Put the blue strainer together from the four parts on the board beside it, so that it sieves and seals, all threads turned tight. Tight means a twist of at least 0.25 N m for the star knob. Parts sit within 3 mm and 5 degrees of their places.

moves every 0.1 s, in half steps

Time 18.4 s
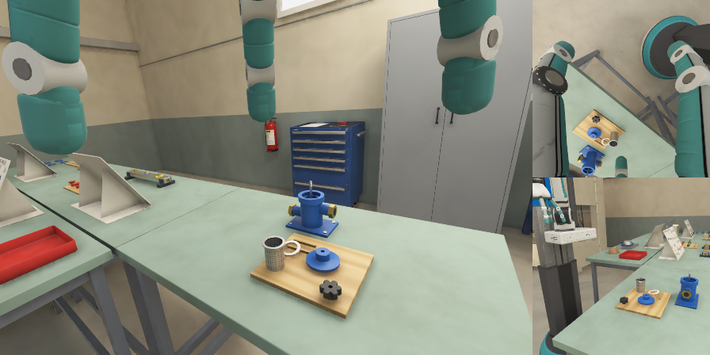C518 R503504270500600500431500572158t500410647i585472647m553573647r447573647l415472647e405415272

R499498499
B502500504
B507500514
B514499527
B521499539
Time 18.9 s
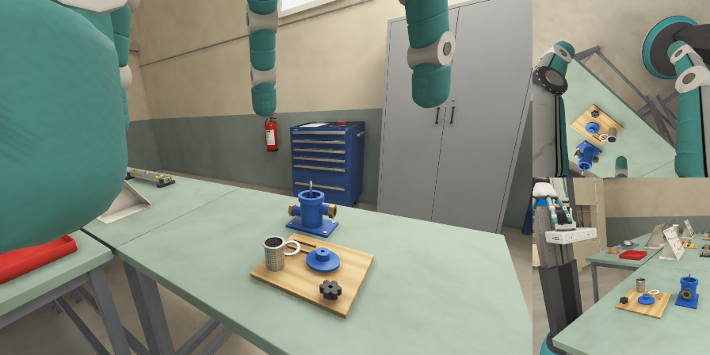C518 R505504279500600500427500568158t500410647i585472647m553573647r447573647l415472647e407415276

B527499550
B531499560
B534500567
B537500571
B538500573
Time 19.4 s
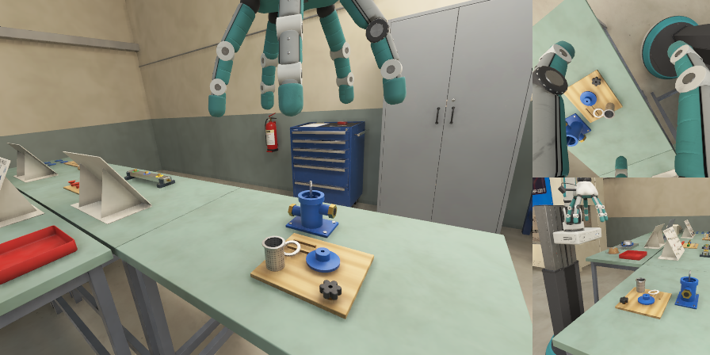C518 R510504325500600500412500548158t500410647i585472647m553573647r447573647l415472647e415415296

B537500573
B536500569
R496498498 B533499563
B528499555
B522499545
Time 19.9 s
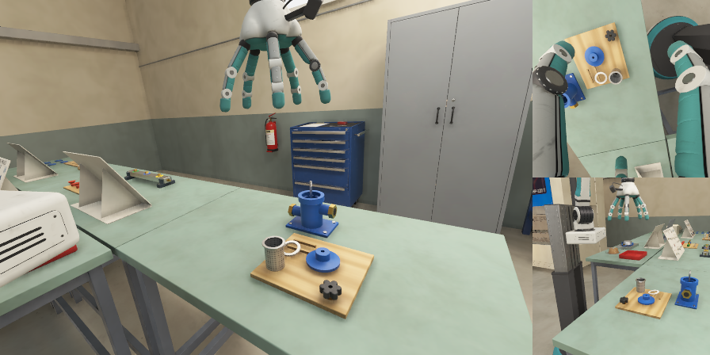C518 R503504370500600500403500526158t500410647i585472647m553573647r447573647l415472647e418415319

B517499533
B510500519
hold
hold
hold
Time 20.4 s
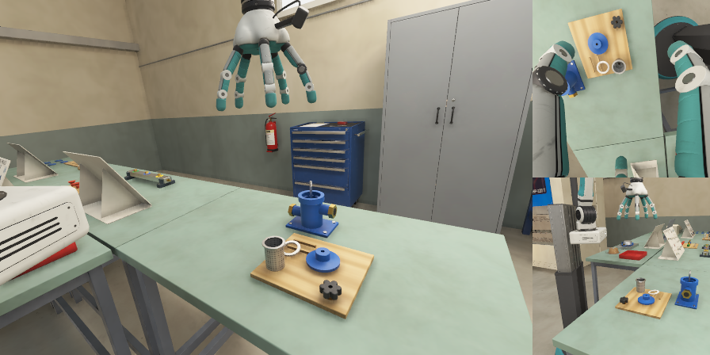C518 R500504378500600500402500521158t500410647i585472647m553573647r447573647l415472647e417415325

hold
hold
hold
hold
R499518499500496500500t500501500i499500500l501500500
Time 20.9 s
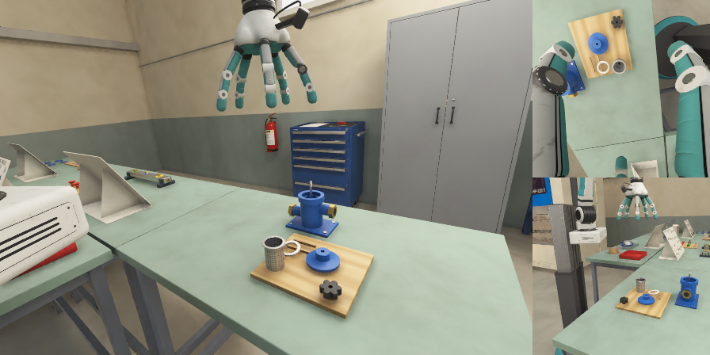C518 R500504378500600500402500521158t500410647i585472647m553573647r447573647l415472647e418415325

R499544501500490500500t500504500i496501500m498497500r502497500l504501500
R497574506500482500500t500507500i493502500m496494500r504494500l507502500
R498594507500478500500t500510500i491503500m494492500r506492500l509503500
R498608507500474500500t500510500i490503500m494491500r506491500l510503500
R497614508501472499500t500509500i490504500m494491500r506491500l510504500
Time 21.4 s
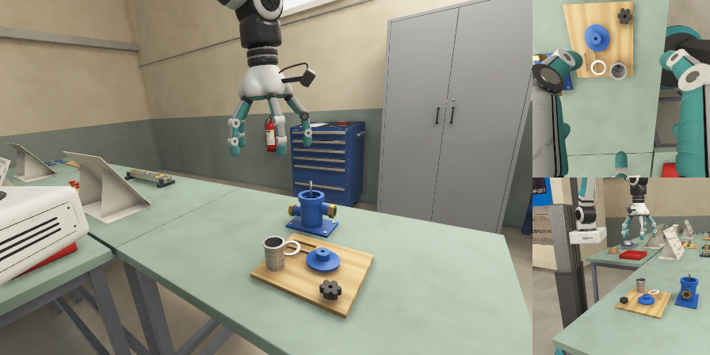C518 R500529380499600499400499501140t500422647i574476647m546563647r454563647l426476647e424417330

R497614508501474499500t500506500i490504500m494491500r506491500l510504500
R496614507501474499500t500505500i490504500m493491500r507491500l510504500
R496616507501472499500t500505500i490503500m493491500r507491500l510503500
R497614508501472499500t500506500i490503500m493491500r507491500l510503500
R498608507501474499500t500507500i489503500m493491500r507491500l511503500
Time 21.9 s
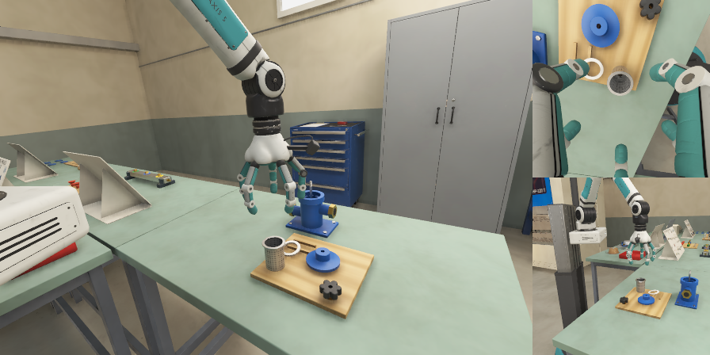C518 R499561383500600500403500475112t500431647i559481647m536550647r464550647l441481647e438426341

R497598506501478499500t500508500i489503500m493491500r507491500l511503500
R496574504501484499500t500509500i490503500m494492500r506492500l510503500
R497548503501488499500t500509500i496502500m497496500r503496500l504502500
R497522500t500509500i496501500m498497500r502497500l504501500
Rt500509500
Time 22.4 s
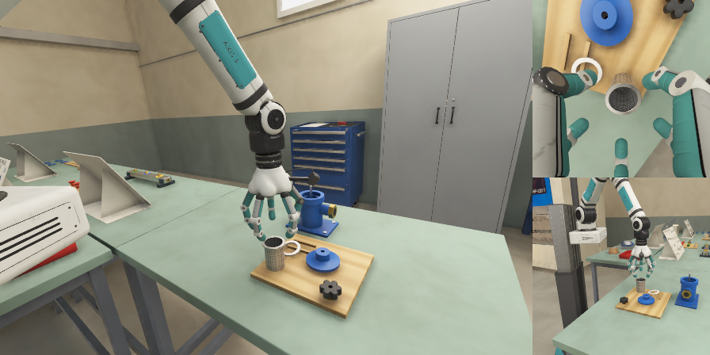C518 R499576384500600500407500463089t500445647i549484647m530541647r470541647l451484647e447434347

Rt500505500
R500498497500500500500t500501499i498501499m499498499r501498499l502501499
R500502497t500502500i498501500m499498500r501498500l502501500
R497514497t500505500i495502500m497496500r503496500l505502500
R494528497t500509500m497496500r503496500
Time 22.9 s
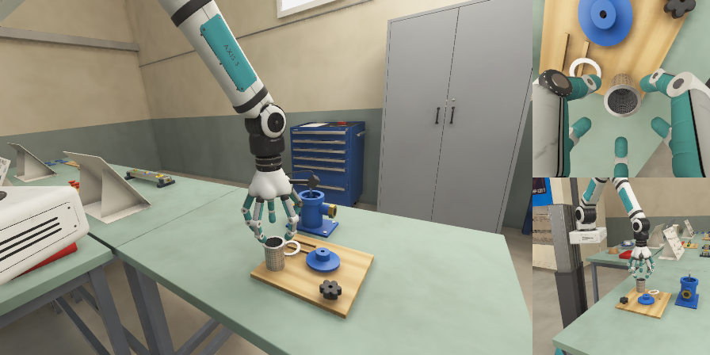C518 R499579384500600500407500463080t500451647i545485647m528538647r472538647l455485647e448435348

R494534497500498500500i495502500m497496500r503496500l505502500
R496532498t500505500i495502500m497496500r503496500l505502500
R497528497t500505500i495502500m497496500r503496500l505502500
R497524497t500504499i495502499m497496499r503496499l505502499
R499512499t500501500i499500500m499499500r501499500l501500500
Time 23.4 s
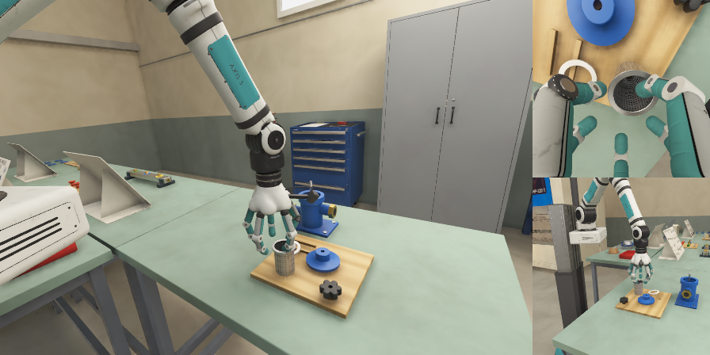C518 R498587384500600500407500463065t500460646i538488646m524533646r476533646l462488646e452440351

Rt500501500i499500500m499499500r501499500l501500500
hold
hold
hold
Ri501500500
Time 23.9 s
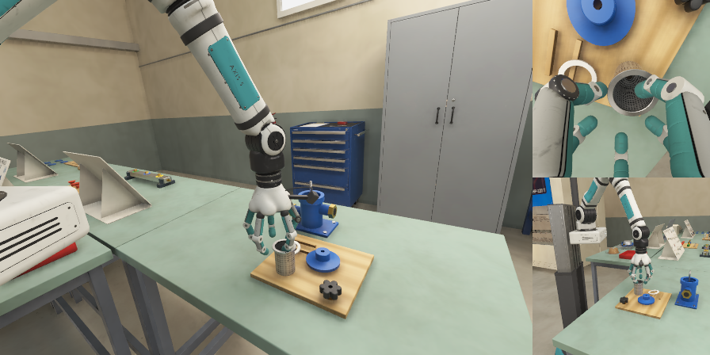C518 R498587384500600500407500463064t500460647i537488646m523532647r477532647l462488647e452440351

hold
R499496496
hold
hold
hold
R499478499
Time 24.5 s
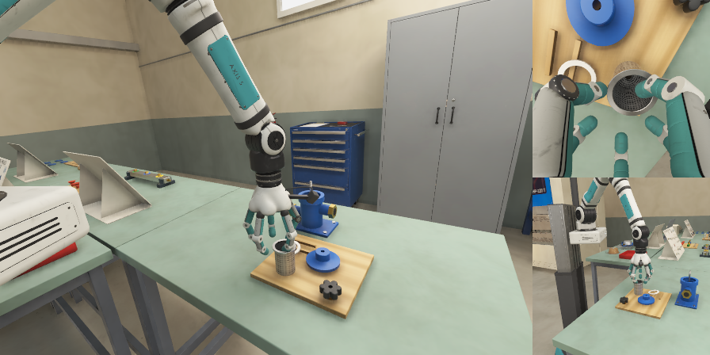C518 R498587384500600500407500463064t500460647i538488646m523532647r477532647l462488647e452440351

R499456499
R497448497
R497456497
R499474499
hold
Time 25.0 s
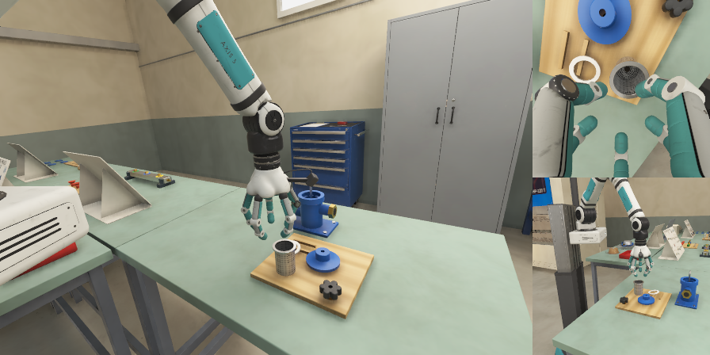C518 R498576383500600500407500463063t500460647i538488646m523532647r477532647l462488647e447434347

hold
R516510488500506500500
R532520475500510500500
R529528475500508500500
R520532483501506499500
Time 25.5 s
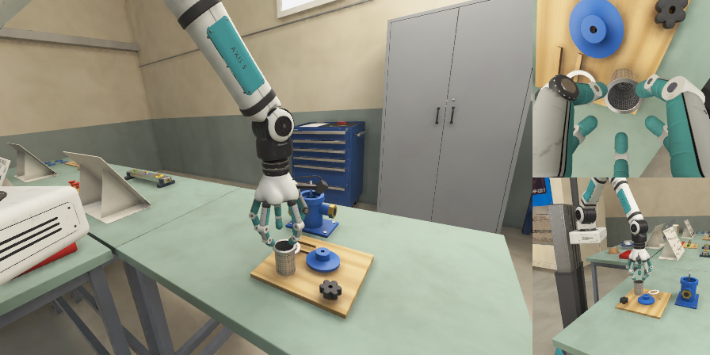C518 R503581380500600500405500467063t500460647i538488646m523532647r477532647l462488647e451437347

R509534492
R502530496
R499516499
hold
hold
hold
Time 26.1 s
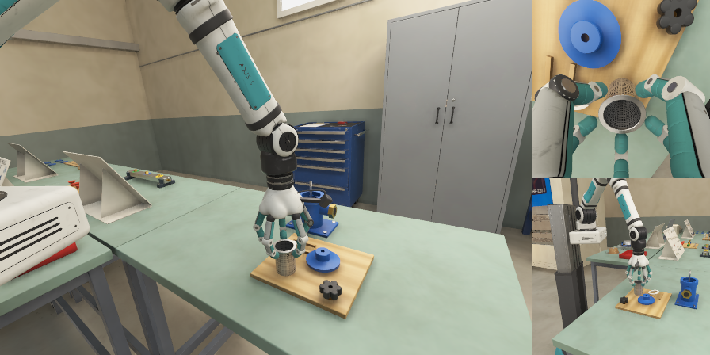C518 R505587379500600500405500469063t500460647i538488646m523532647r477532647l462488647e455441348

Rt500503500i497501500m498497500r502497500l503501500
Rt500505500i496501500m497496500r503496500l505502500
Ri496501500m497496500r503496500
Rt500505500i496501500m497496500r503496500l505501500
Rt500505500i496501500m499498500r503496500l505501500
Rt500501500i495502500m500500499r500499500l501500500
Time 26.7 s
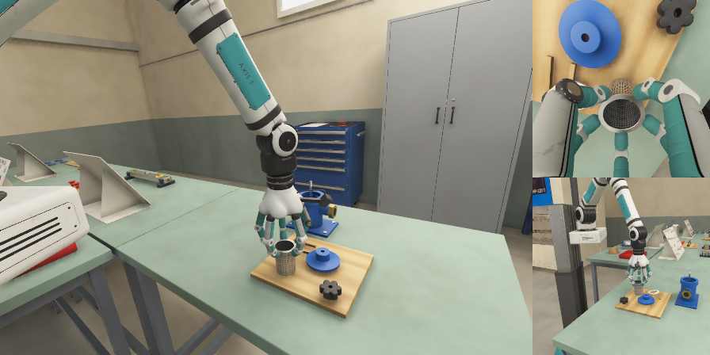C518 R505587379500600500405500469054t500466647i534489647m521529647r480528647l467489647e455441348

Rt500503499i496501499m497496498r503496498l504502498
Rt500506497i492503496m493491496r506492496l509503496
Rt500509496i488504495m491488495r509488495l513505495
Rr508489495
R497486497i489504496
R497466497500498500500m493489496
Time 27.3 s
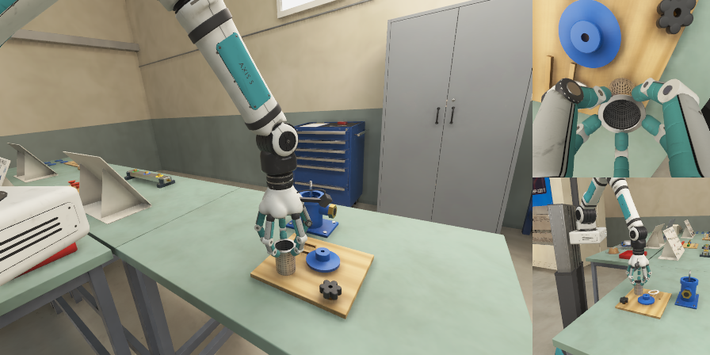C518 R504586379500600500405500469052t500467646i533489646m520528646r480528646l468489646e454440348

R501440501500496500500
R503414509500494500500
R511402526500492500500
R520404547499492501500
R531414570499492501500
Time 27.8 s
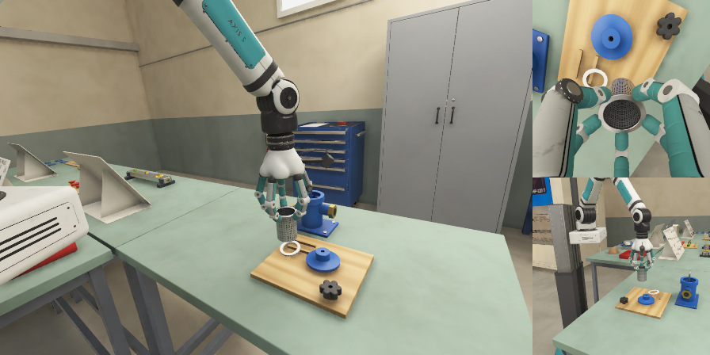C518 R507564385500600500407500463052t500467646i533489646m520528646r481528646l468490646e445432344

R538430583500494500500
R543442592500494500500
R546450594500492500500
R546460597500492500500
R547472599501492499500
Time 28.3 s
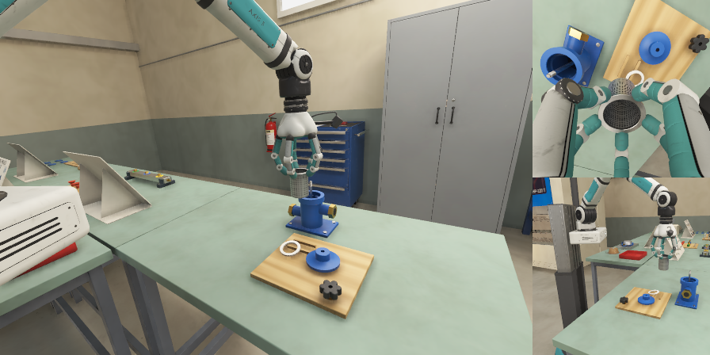C518 R519549411500600499410500457052t500467646i533489646m520528646r481528646l468490646e449440354

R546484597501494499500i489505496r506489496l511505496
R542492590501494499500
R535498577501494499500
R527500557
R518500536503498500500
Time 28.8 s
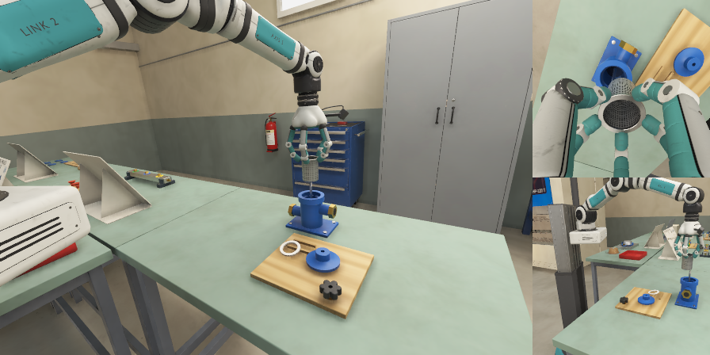C518 R530547434500600499412500452052t500467646i533489646m520528646r480528647l468490646e457460367

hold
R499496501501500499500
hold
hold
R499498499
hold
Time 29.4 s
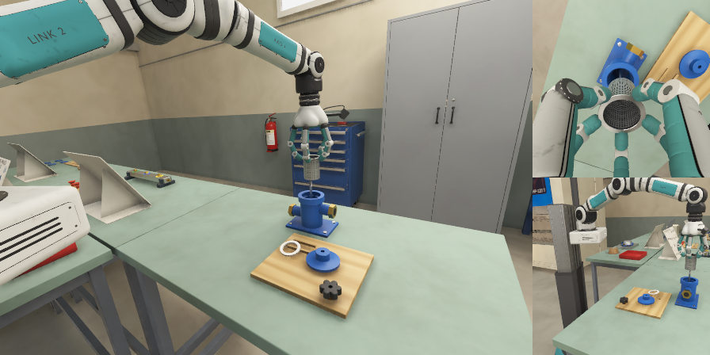C518 R531547436500600500413500452052t500467646i533489646m520528646r480528647l468490646e458463368

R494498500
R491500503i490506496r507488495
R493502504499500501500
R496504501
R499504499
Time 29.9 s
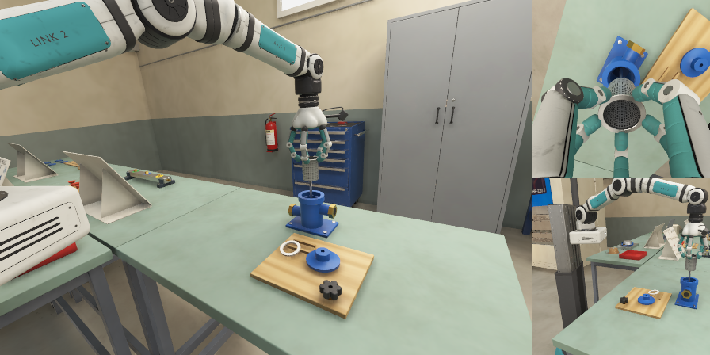C518 R531549437499600499413499452052t500467646i533490646m520528646r480528646l468490646e458464369

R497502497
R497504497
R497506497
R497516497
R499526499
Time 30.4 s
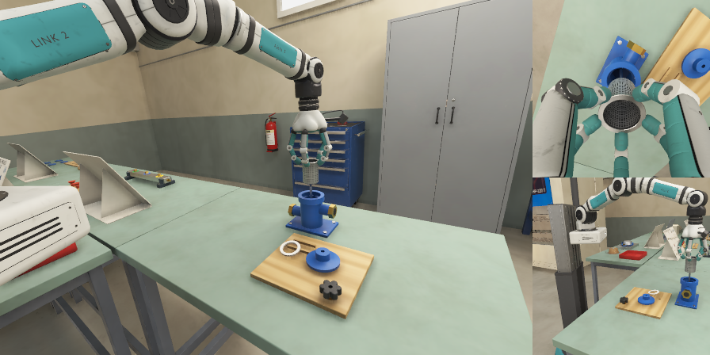C518 R531551437500600499413499452052t500467646i533490646m520528646r480528646l468490646e458465369

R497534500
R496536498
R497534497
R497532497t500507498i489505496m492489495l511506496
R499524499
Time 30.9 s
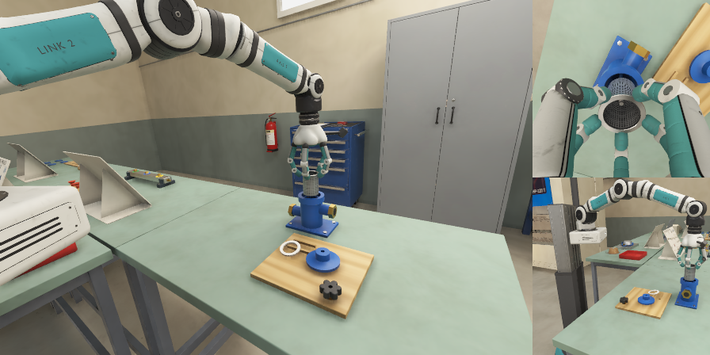C518 R531562437499600499413499452052t500467646i533490646m520528646r480528646l468490646e459469370

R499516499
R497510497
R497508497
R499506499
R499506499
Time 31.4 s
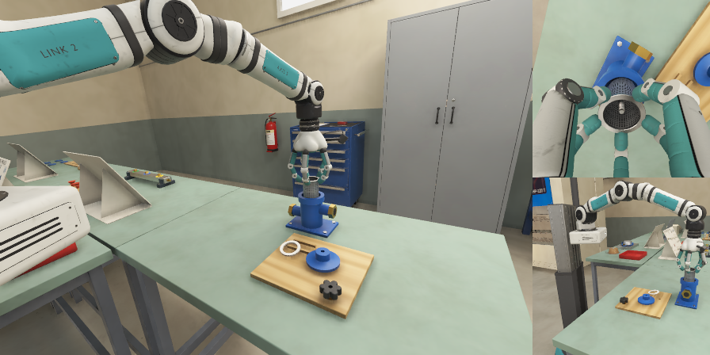C518 R531566437499600499413499452052t500467646i533490646m520528646r480527646l468490646e460471371

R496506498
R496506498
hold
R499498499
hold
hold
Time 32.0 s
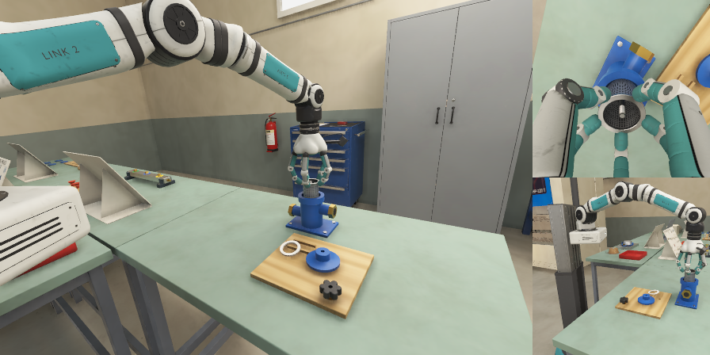C518 R531567437500600499413499452052t500467646i533490646m520528646r480527646l468490646e460472371

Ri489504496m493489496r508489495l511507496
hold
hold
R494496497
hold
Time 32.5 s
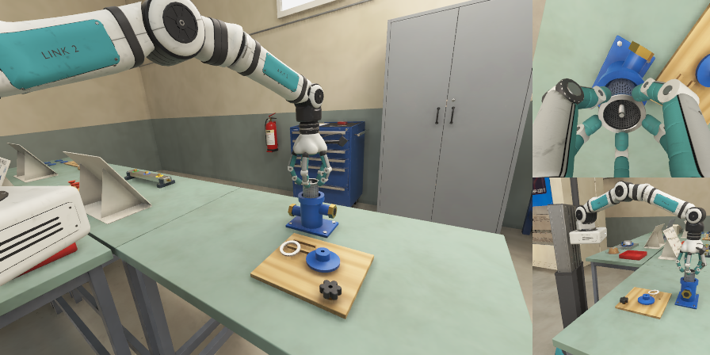C518 R530567437500600499413499452052t500467646i533489646m520528647r481528646l468491647e460472371

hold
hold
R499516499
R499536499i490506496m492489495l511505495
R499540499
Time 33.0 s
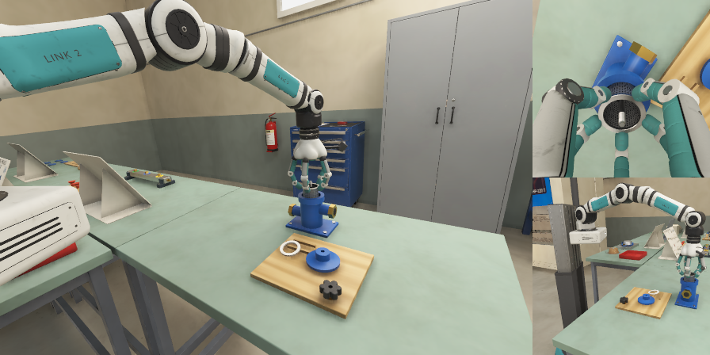C518 R530573437499600499413499452052t500467646i533489646m520528647r481528646l468490646e461474371

R497530497
R497514497
hold
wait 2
R499498499t500504499i495503498m496494498r504494498l506503498
Rt500499500i499500500m500499500r500499500l501500500
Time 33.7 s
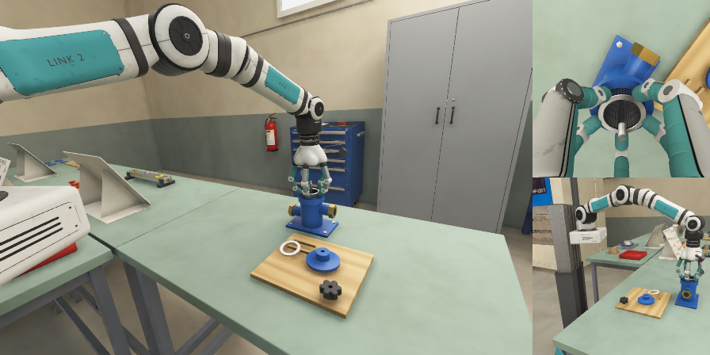C518 R530576437500600499413499452052t500467646i533489646m520528647r480528647l468490646e461476372

R497498497500502500500i501500500m500501500r500501500l499500500
R497496497m500501500r500501500
R499492499t500499500i501500500m500501500r500501500l499500500
R499488499m501501500r499501500
R496472498t500495500i505499500m503504500r497504500l495499500
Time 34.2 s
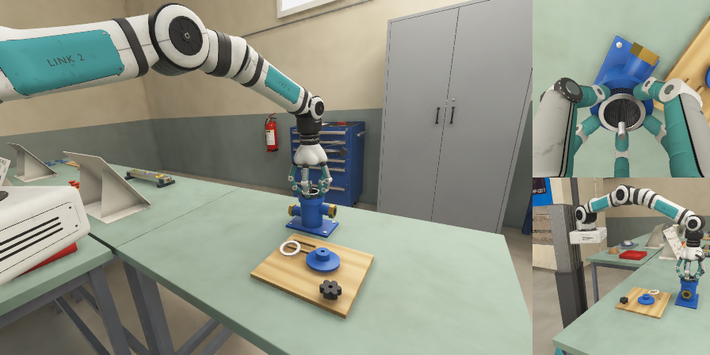C518 R531575437499600499412499452056t500465647i535489647m521530647r480530647l466490647e461476372

R496452496t500491500i508497500m505506500r495506500l492497500
R489432486501500499500t500490500i509497500m505506500r494507500l491497500
R481426471i506498500
R469450450503502497500
R459484431504504496500
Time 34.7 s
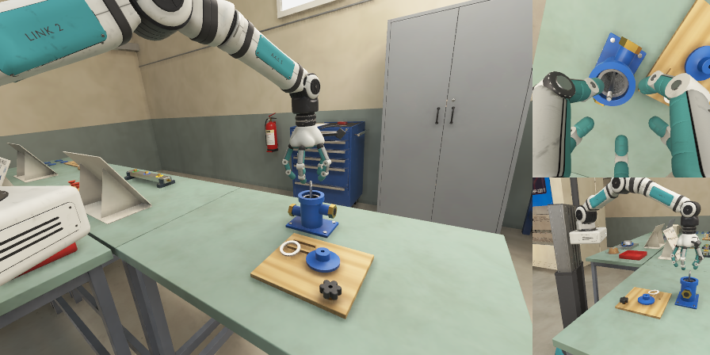C518 R527561431501600501412501453075t500454647i544486647m527537647r473537647l457487647e456458366

R454502423504504496500l499499500
R448520414504502496500
R444542407506504494500
R447564410506504494500
R452578421506504494500
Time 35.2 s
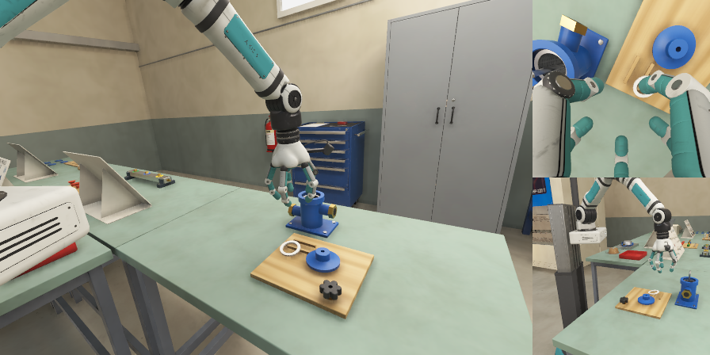C518 R513569407506600507410509456076t500454647i544486647m527537647r473538647l456486647e449440355

R462590440506504494500
R473592457506504494500
R485574476503504494500
R495550489502502496500
R497522497
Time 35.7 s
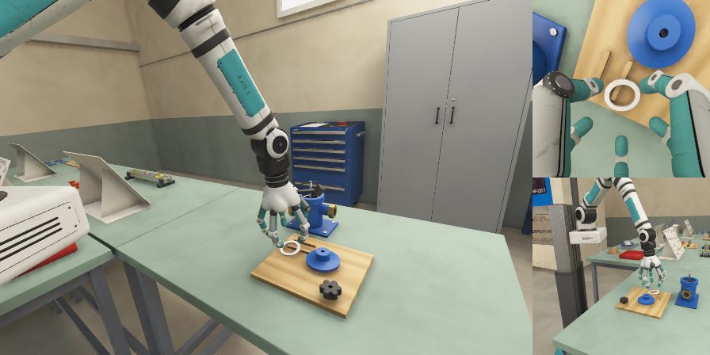C518 R508591398511599510410515460076t500454647i544486647m527537647r473538647l456486647e454445356

R497504497
hold
hold
hold
hold
R500498500
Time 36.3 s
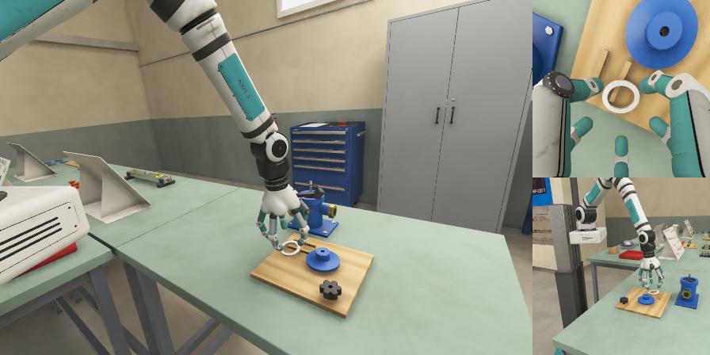C518 R507592398512599510410515460076t500454647i544486647m527537647r473538647l456486647e454446356

hold
hold
R499500499m499499500r501499500l501500500
R501512499t500504500i496501500m497496500r503496500l504501500
R503524500t500505500i495501500m496495500r503495500l505502500
R501528501t500505500m496495500r503495500l505502500
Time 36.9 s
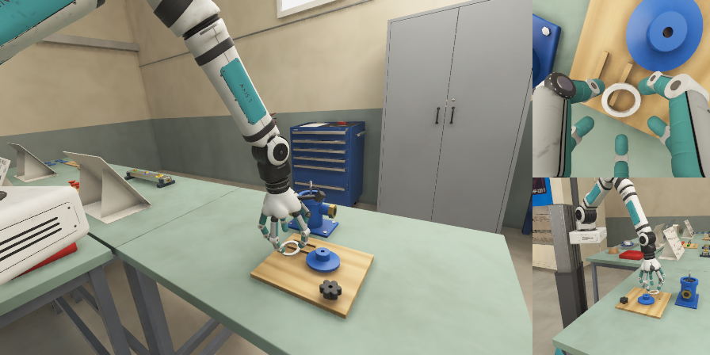C518 R508595398512599510410515460069t500457647i541487647m525534647r475535647l459486647e456448357

R501524501t500505500i495502500r503496500l505502500
R501522501t500503499i497501499m497496498r503496498l504501499
R501520501t500506498i492503498m495492497r506492497l508503498
Rt500501500i498500500m500500499r500499500l501500500
Rt500502500i496501500m498497500r502497500l503501500
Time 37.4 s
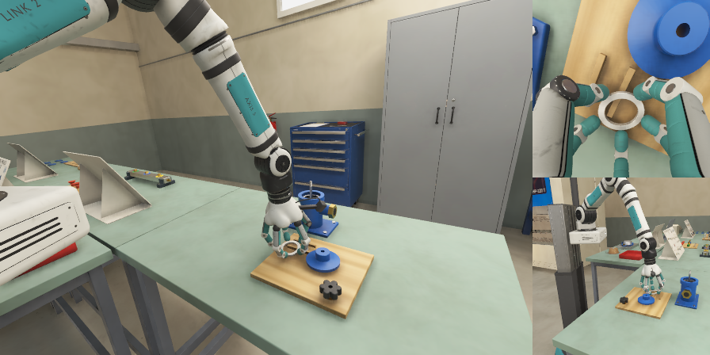C518 R509601399512599510410515460053t500464645i534489645m520527645r480527645l466489646e458453359

R499498499t500498501i502499501m503504501r498503501l497499501
hold
Rm502503501
Rt500502501i498501501m498498501r502498501l503501501
Rt500506500i496502500m497496500l504501500
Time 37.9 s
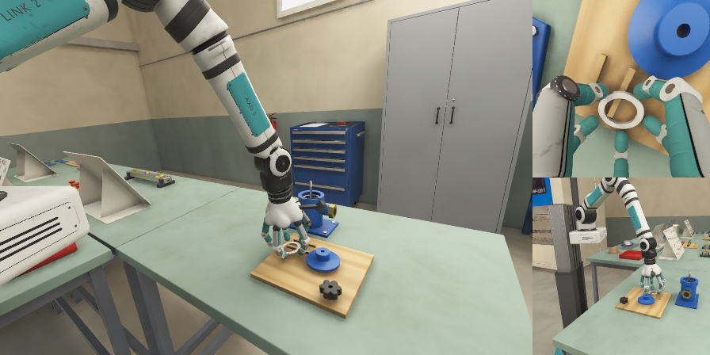C518 R509601399512599510410515460058t500462646i535488647m522530646r478530646l464488647e458453359

Rt500505500m498497500r502496500l505501500
Rt500505500i495502500m497496500r503495500l506502500
Rt500499500i495501500m500501500r503495500
Rt500501500i499500500m500499500r501499500l501501500
Rt500505498i494502498m497495498r504496498l504502498
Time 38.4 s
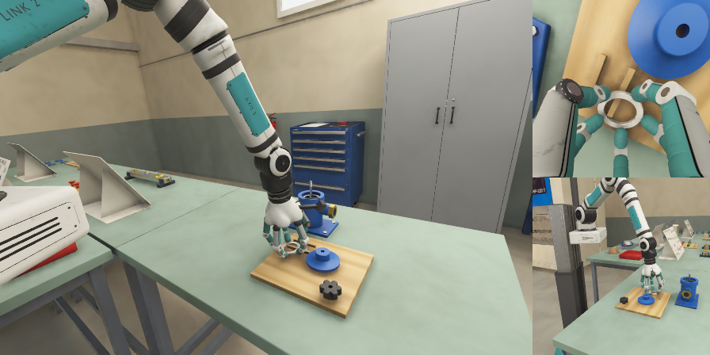C518 R509600399512599510410515460051t500466647i531490647m520528647r481526647l470490647e458452359

Rt500508497i491503496m494492497r505493496l507502496
R499498499t500508497i490503496r506493496l509503496
R499496499i492503497l505501498
R499486499i492504497m496494498r506494497l503501499
R499468499t500504499i492505496m496494497r508492496l503501499
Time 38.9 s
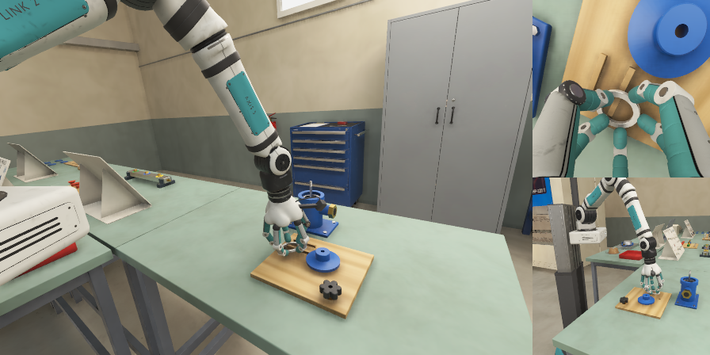C518 R509599399512599510410515460038t500473644i526490645m516522645r484522645l478493643e458452358

R499442499499498501500t500504499i492504497m496494498r506493497l505502499
R499418499496498504500t500505499i494502498m496495498r504494498l506502498
R499400499496500504500t500496503i506498504m503505504r495506504l493498504
R500394500496500504500m504506504
R503406503l491497504
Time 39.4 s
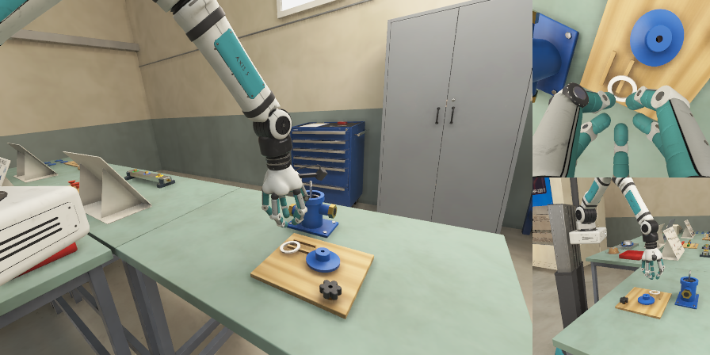C518 R509577399509599508410511459035t500473646i524492645m515520646r486519645l477493645e449439352

R501450504497500503500
hold
Rr500501500
R500498497
hold
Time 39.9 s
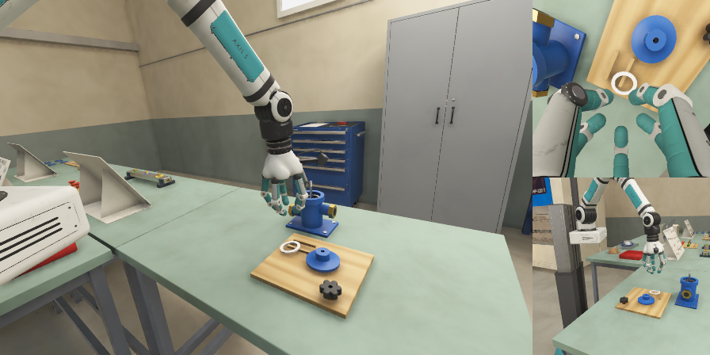C518 R509571399508599506410510458041t500471647i527491647m516523647r483523647l473491647e447436351

R499488499
R499472501499498501500
R507456513
R519448534497496503500
R531458556496494504500
